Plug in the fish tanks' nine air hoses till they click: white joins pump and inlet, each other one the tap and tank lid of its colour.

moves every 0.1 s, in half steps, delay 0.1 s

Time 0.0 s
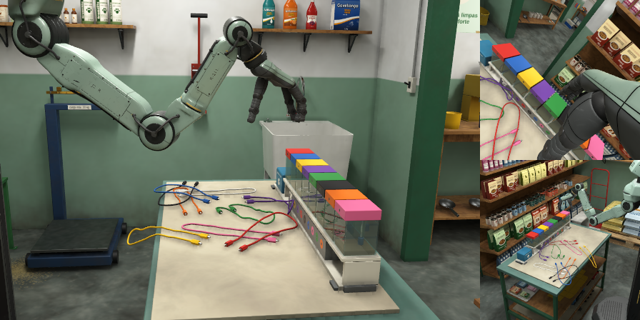C514 R525555586500600500593500537115t519487648i527625649m505626650r484626645e446564576

hold
Rm500498500
Ri497500500m500477498r500488501
Ri495500500m501448482r500451492
Ri494500499m502437455r502431465
Ri495500499m502457451r503444438
Rm502483467r504476447
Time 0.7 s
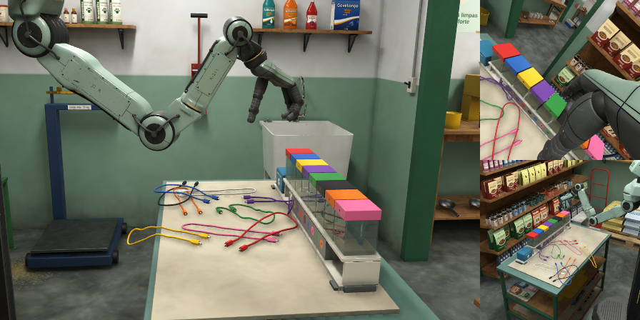C514 R525555586500600500593500537090t519487648i522623649m506570628r483573633e446564576

Rm501496487
Rm500498492r500499493
Rm500499494r500500498
Rr500500499 B505500500
B516500500
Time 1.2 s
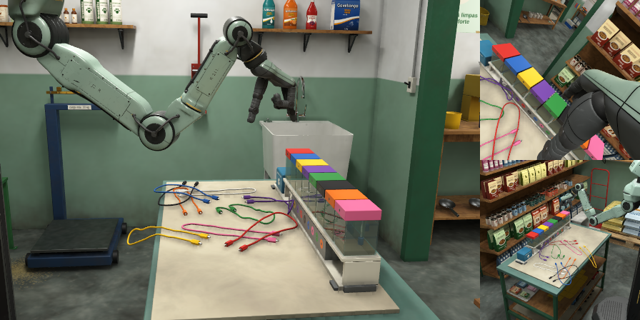C514 R525555586500600500593500537080t520487647i520620650m508552591r487548580e446564576

B527500500
B530500500
B523500500
B511500500
hold
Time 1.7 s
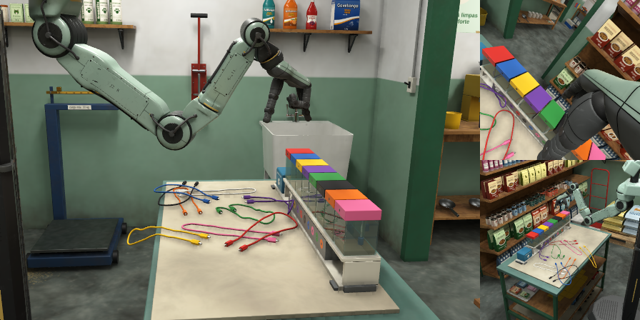C514 R538556592499600500593501537080t520487647i520620650m508552589r487549580e457564581

hold
hold
hold
hold
hold
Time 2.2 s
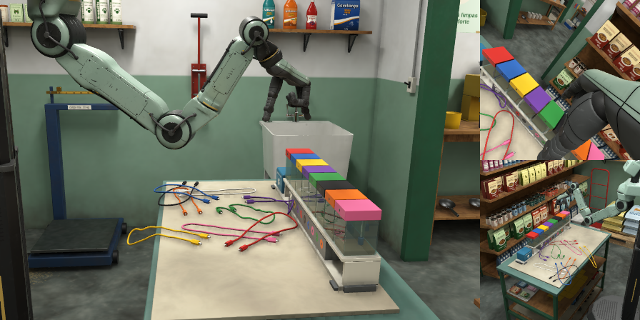C514 R537554591500600500593500537080t520487647i520620650m508552589r487549580e457564581

hold
hold
hold
R502516507503508502500t500502501i500499500
R500534513506520505500t500505501i500496500
